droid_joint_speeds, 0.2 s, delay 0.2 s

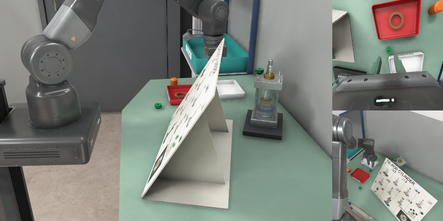R joints -30 45 82 0 53 30, 549 209 88, 0 -1 -100, -2 100 -1, 36. Torso joints 502. Base. Camera 373 -956 531, 1 90 -44, 100 -2 -2

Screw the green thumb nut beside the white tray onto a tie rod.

[-0.01, 0.01, 0.00, -0.03, 0.00, 0.00, 0.68, 0.000, 0.000, 0.000, 0.00]
